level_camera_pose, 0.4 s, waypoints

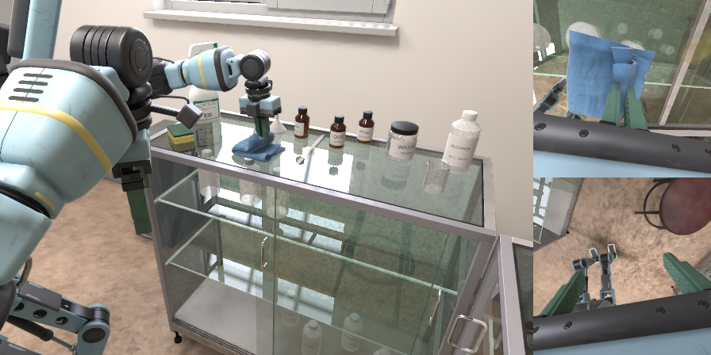R -183 305 456, 0 100 1, 28 1 -96, 110. L -9 443 999, 10 99 -3, 84 -10 -53, 7. Camera 1453, 0 50 86, 100 0 0
R454576364500600501528501404110 L498611500510599497584490447007

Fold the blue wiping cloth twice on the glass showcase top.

L498612499510599497584490447006
